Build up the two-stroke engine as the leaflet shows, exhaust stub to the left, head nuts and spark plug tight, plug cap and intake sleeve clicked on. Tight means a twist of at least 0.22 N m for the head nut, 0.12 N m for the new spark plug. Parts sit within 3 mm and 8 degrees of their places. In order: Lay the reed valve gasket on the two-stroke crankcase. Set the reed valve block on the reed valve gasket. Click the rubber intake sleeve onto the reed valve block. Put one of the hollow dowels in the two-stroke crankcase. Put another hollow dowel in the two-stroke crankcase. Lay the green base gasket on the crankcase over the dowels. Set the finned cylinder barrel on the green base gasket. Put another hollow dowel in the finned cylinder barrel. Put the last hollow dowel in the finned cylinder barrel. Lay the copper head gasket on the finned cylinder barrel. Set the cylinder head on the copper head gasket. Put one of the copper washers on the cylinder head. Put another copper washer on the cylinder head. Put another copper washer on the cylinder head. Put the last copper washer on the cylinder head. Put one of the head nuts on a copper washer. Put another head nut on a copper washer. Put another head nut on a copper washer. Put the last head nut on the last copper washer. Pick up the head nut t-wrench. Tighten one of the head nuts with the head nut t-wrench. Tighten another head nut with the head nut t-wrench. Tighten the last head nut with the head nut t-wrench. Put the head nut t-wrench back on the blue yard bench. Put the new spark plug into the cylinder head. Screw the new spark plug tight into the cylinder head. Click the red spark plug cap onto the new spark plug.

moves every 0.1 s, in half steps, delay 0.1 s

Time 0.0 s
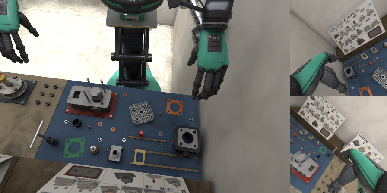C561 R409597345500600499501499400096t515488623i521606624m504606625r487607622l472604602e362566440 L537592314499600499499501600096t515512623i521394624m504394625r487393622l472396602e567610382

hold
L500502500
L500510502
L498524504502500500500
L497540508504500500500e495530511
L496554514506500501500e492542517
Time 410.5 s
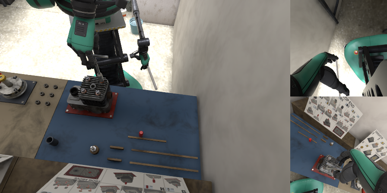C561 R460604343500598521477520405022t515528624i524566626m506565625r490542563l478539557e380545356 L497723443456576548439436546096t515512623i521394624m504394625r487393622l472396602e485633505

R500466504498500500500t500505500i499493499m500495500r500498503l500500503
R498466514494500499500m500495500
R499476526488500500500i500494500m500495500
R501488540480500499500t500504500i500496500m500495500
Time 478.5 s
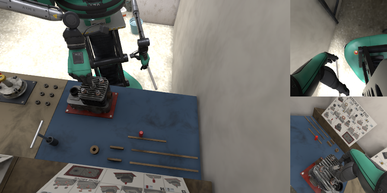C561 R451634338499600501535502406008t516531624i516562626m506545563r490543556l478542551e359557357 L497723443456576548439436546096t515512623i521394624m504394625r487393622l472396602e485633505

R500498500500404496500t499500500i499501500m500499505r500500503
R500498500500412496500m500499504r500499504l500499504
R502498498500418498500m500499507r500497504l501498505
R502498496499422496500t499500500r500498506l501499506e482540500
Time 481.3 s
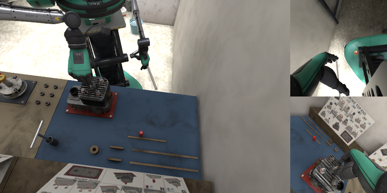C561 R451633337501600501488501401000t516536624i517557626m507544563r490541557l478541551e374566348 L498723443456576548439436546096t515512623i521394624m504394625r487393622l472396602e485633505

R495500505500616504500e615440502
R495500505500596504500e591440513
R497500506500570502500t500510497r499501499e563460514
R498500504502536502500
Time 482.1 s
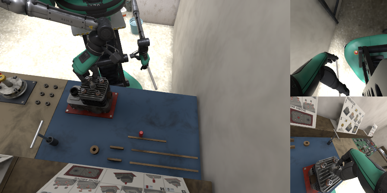C561 R451634337500600500416500446001t517535625i517556626m507545563r490543556l478542550e394555349 L497723442456576548439436546096t515512623i521394624m504394625r487393622l472396602e485633505

R497500506502494500500t500507498i501492498
R497500508502474500500t500502499i500498499
R497502508502450498500t500499500i500501500e469484506
R497504508501424494500t500499500e446484509
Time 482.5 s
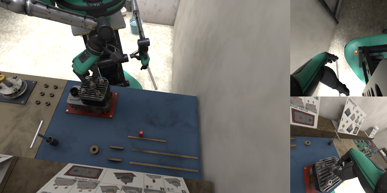C561 R451634337499600500423500436002t517534625i517557626m507545563r490543556l478542550e391554350 L497723442456576548439436546096t515512623i521394624m504394625r487393622l472396602e485633505

R497502506499404492500t499498500i500501500e420490512
R498504502499396492500t499497500i500502500
R500502500499394490500t499494500i499506499m500500502r500499502l500499501e384514522
R502502500500394488500t499495500i499508499m500499505r500499504l500499503
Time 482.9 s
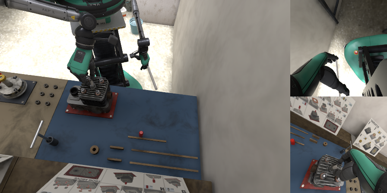C561 R450634338504600501480501402006t517532625i517560626m507545563r490543556l478542550e372554353 L497723443456576548439436546096t515512623i521394624m504394625r487393622l472396602e485633505

R502500502501394488500i498506499m500497506r501497504l501498506e378538539
R502500500503400488500t499499500i499502500m500500505r500499505l501499504
R502500500503404490500m500501504l501498504e419534538
R502500498503414490500m500501504r500500502l501499503
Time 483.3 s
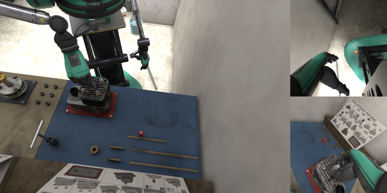C561 R450635338508599507550502414013t516527625i515567625m507544569r490540561l478540556e351561360 L497723443456576548439436546096t515512623i521394624m504394625r487393622l472396602e485633505

R502498496505422491500i500499500m500500502r500500502
R502498496505428493500m499500502r500500502l500500502e481532504
R505498495503428492500m499500502r500500502e491552491
R505500495505426493500r500500502e501570480
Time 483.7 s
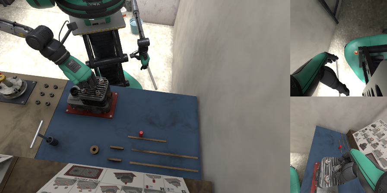C561 R451635338505599515588502453013t515527625i515566626m506544572r490540564l479539559e347568361 L497723443456576548439436546096t515512623i521394624m504394625r487393622l472396602e485633505

R502500496507424495500r500500502e517568474
R502500496508414497500m500500501
R506498497508406497500
R508504501510416497500
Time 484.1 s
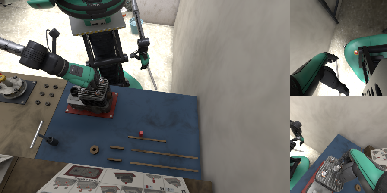C561 R451635337496598520599501511013t515527625i515566626m506544574r490540566l478539559e355579353 L497723442456576548438436546096t515512623i521394624m504394625r487393622l472396602e485633505

R506500499508438499500
R502500498504466500500
hold
hold
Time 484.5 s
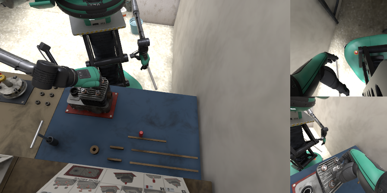C561 R452636337489597522588499548013t515527625i515566626m506544574r490540566l478539559e363581349 L497723442456576548439436546096t515512623i521394624m504394625r487393622l472396602e485633505

hold
R500500500500500500500
hold
hold
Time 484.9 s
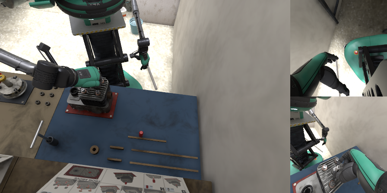C561 R451636337489597522588499548013t515527625i515566626m506544574r490540566l478539559e363581349 L497723443456576548439436546096t515512623i521394624m504394625r487393622l472396602e485633505

R498504500
R498510498
R498516498
R500518500
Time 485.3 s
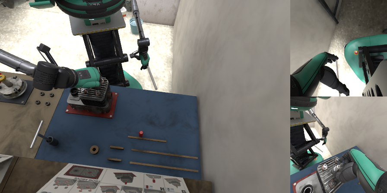C561 R451637337489597522588499548013t515527625i515566626m506544574r490540566l478539559e363582349 L497723443456576548439436546096t515512623i521394624m504394625r487393622l472396602e485633505

R500516500
R500510500t500504500i500497500
Rt500506500i500494500
Rt500506500
